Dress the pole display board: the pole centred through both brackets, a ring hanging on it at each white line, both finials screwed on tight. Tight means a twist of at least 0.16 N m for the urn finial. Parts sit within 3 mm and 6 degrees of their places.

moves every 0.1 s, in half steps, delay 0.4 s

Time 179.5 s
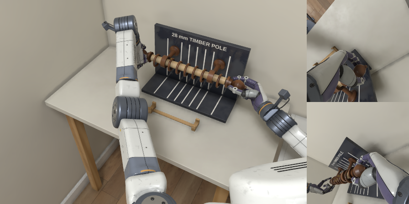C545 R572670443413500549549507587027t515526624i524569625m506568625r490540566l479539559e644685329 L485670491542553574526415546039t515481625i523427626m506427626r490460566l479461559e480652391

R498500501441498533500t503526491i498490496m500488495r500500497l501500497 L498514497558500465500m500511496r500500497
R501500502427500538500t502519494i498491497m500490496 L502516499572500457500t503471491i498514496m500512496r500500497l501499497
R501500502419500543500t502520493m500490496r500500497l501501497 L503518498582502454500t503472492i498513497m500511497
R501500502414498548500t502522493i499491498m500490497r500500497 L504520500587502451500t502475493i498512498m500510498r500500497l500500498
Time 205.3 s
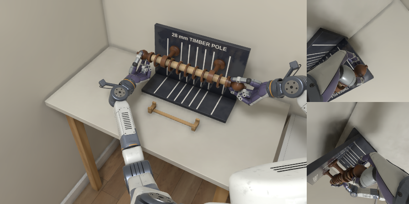C545 R572670443413500549514596523029t514525624i524569625m506569624r490543556l478542551e642662340 L486671490539438568469422446043t514482625i524424626m506424625r490457556l478458551e484705367

R499500498559500470500r500499504l500498504e504538486 L496486500441500533500r500501504l500501504
R499500498530500484500m500501500r500499502 L496492497470500516500
R500498500r500498504l501498503 Lr500500502l500500502
Lr500500502
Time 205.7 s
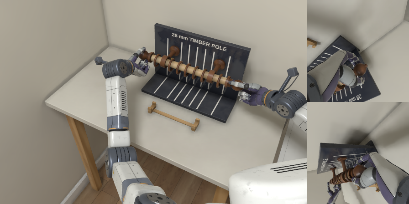C545 R572670443413500549540559571030t514524624i524570625m506569625r490542558l478541552e649668334 L487670490550500587500400500043t515482625i524423626m506424625r490460560l479460554e470686377

Rl501499503 Lr500500502l501500502
Rr500500502 Lr500500502
Lr500500502
R501500502r500501502l500501501 Ll500500501
